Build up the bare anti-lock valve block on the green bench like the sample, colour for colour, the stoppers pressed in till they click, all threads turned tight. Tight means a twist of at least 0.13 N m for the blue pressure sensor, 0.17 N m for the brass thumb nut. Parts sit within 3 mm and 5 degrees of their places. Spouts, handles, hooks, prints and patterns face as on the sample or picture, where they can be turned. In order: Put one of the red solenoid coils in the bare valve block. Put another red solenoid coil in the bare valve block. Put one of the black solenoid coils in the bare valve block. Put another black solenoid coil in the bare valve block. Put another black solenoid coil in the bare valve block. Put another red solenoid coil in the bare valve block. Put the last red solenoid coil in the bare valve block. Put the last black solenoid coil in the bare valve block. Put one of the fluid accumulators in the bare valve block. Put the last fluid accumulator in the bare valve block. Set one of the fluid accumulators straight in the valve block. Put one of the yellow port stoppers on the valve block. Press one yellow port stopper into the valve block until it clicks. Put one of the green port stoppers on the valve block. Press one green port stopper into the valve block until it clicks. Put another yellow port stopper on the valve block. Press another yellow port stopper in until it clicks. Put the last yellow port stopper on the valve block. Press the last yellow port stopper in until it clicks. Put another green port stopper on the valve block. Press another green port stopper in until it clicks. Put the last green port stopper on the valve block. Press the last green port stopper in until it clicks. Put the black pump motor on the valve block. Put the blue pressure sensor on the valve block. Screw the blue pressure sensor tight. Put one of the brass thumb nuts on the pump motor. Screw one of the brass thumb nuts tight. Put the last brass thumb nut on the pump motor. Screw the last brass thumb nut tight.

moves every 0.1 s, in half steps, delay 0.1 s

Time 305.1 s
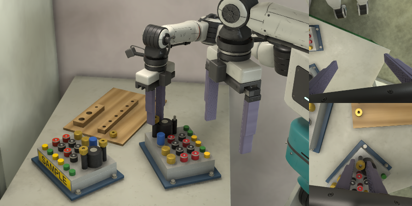C528 R503697585500600500543500590031e548646643 L539642477500600500541500409128e605587441

R500500500500390500500e502496504
R500500500500390500500
R500500500500390500500
R500502500500390500500
R500500500498390501500
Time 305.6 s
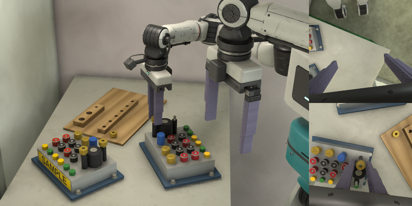C528 R503697585500600500444500583031e548646643 L540642477500600500541500409128e605587441

R500500500498390501500
R500500500500388500500
R500500500502388499500
R500500500500390500500e498492501
R498500501500390500500
